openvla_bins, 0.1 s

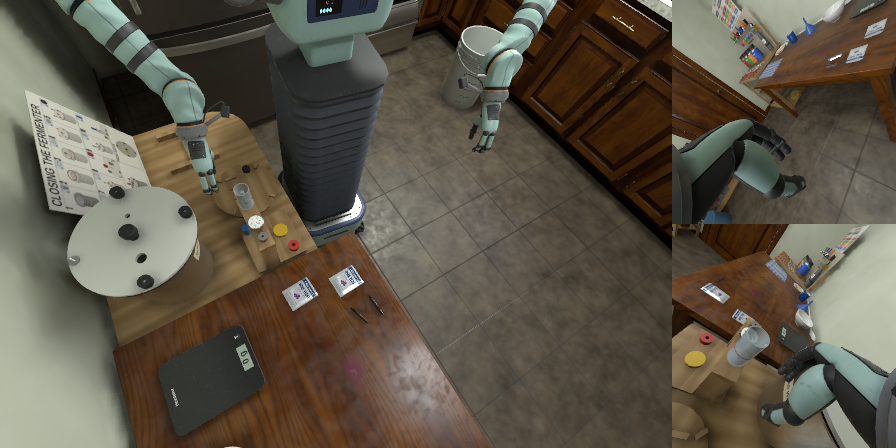R -306 -110 757, -7 44 90, 19 89 -42, 42, tips 12 12 104, 18 67 106, 3 67 105. L 396 -234 867, -8 43 90, -12 -90 42, 32, tips 13 -17 104, 17 -61 105, 3 -62 105. Base. Camera 868, 7 -44 -90

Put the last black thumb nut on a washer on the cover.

128 121 146 127 127 127 135 128 128 128 128 128 128 128 128 128 128 128 128 128 128 128 104 128 128 128 128 128 128 128 128 128 128 128 128
